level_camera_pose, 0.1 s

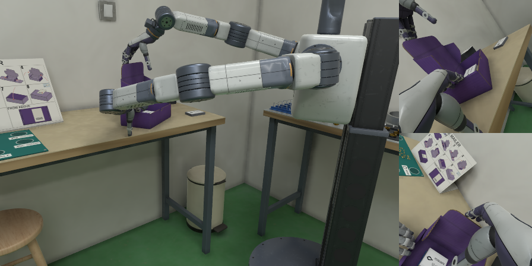R -256 119 1253, -8 100 3, -95 -9 29, 96, tips 15 -13 123, 21 101 126, 4 107 126, -13 107 122, -28 104 102. L -248 325 1122, 4 87 49, -8 49 -87, 96, tips 15 12 123, 21 -112 122, 4 -114 123, -13 -107 122, -27 -101 104. Camera 1186, 1 31 95, 100 -3 0
R436530563492600503405491529096t500500500i500500500m500500500r500500500l500500500 L438581530504587549492549413096t500500500i500500500m500500500r500500500l500500500

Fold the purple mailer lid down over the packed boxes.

R436531563491600503405491529096i500504498 L438587530504589545492545411096i500510504m500513503l499497498
